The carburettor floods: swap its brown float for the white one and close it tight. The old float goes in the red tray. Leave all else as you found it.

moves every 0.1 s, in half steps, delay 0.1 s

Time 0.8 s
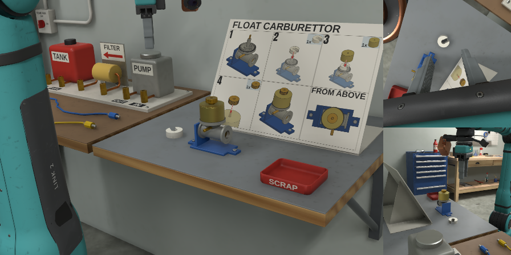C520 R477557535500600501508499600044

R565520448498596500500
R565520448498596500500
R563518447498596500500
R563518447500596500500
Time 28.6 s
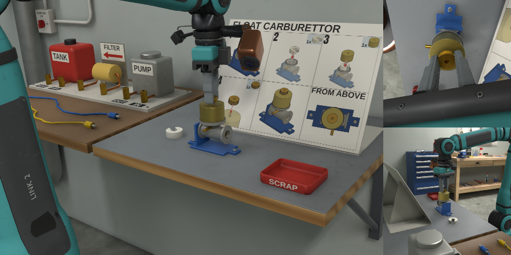C520 R510585507500600499513501599024

R498494500502362500500
R498494500502362500500
R498494500502362500500
R498494498502362500500
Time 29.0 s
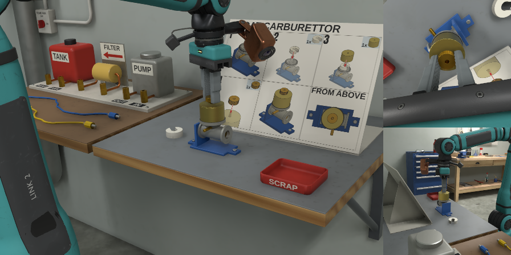C520 R510585507500600499434501575024

R498494498502362502500
R498494498500362502500
R498492498500362502500
R498492498500362502500
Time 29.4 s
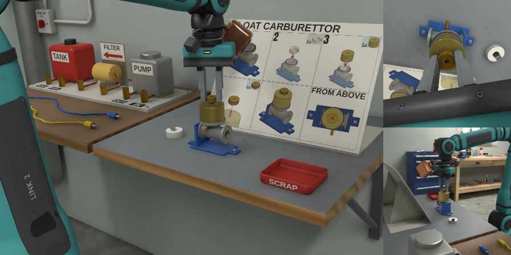C520 R510585507500600499400500502024

R498492498502364502500
R498492498500364502500
R498492498500362502500
R498492498500362500500
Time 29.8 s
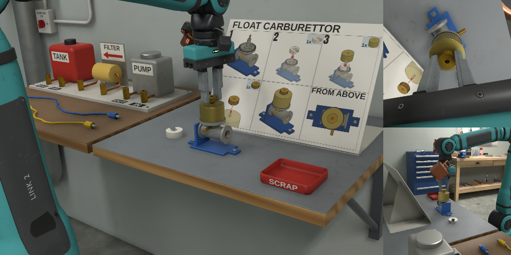C520 R510584507500600500431500427024

R498492498500362502500
R498492498500362502500
R498492498500376502500
R498492498500418500500
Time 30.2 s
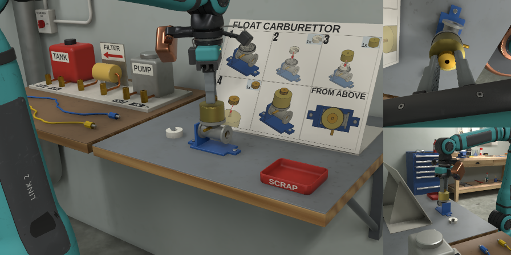C520 R510584507500600500508500400024

hold
R498492500498490500500
hold
hold
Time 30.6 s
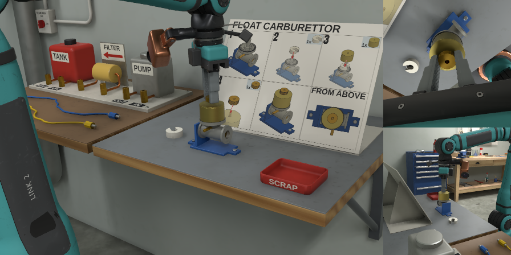C520 R510584507500600500533500406024

R498498498
hold
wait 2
R498496500500546500510
R498492500500594500500
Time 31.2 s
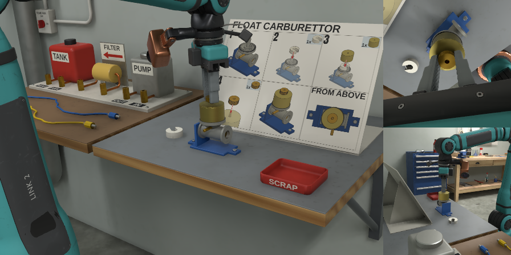C520 R510584507500600499529499404028

R498492500500630500500
R500496498500638500500
R500500498500638498500
R498500498500638498500
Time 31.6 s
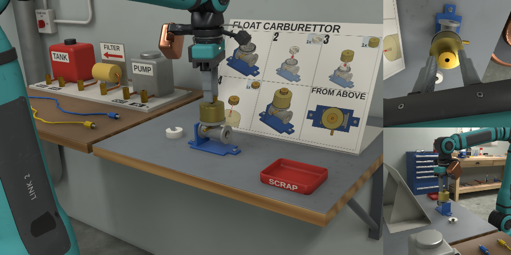C520 R510584507500600499451499413034

R498498498500638498500
R498498498502638498500
R498498498502638498500
R498500500500638498500
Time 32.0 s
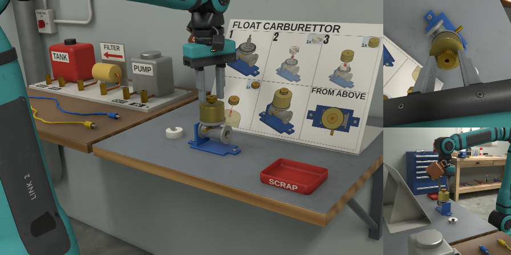C520 R510584507500600500402500478034

R498500500500636500500
R500500500500636500500
R498498498500638500500
R498498498500638498500
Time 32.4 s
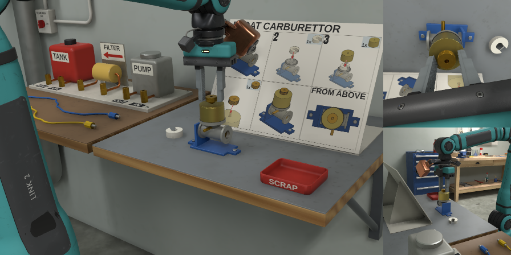C520 R510584507499600500418499557034

R498498498498638498500
R498498500498638500500
R498498500498638500500
R500498500500638500500
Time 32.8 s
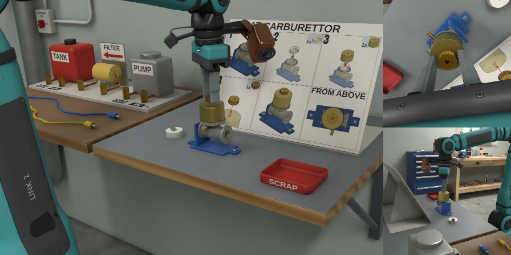C520 R509584507499600500488500599034

R500500498500636500500
R500500498500638500500
R498500498498638500500
R498498500498630500500
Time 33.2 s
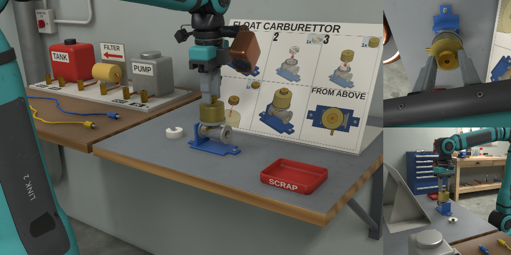C520 R510584507500600500565500576034

R498498500500590500500
R498498498500546500500
R498498498
hold
